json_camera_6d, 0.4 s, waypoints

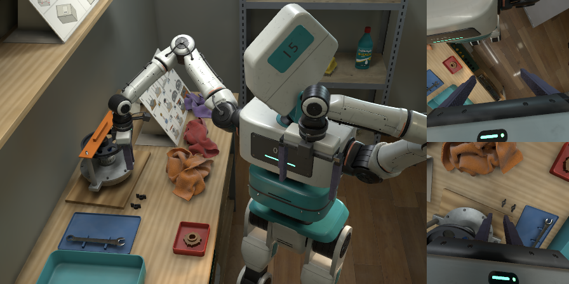R -309 78 1844, 4 79 61, 6 61 -79, 32. L 245 112 1293, 4 79 61, 84 30 -45, 128. Base. Camera 1330, -4 -79 -61
{"right": {"position": [-0.309, 0.078, 1.844], "rotation": [0.998, -0.065, 0.023, 0.058, 0.610, -0.790], "gripper": 0.032}, "left": {"position": [0.245, 0.112, 1.293], "rotation": [0.546, -0.526, 0.652, 0.837, 0.304, -0.455], "gripper": 0.128}, "base": [0.000, 0.000, 0.000]}

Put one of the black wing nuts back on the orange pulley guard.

{"right": {"position": [-0.280, 0.186, 1.899], "rotation": [0.977, 0.094, -0.193, -0.210, 0.601, -0.771], "gripper": 0.032}, "left": {"position": [0.244, 0.112, 1.293], "rotation": [0.546, -0.526, 0.652, 0.837, 0.305, -0.455], "gripper": 0.128}, "base": [0.000, 0.000, 0.000]}
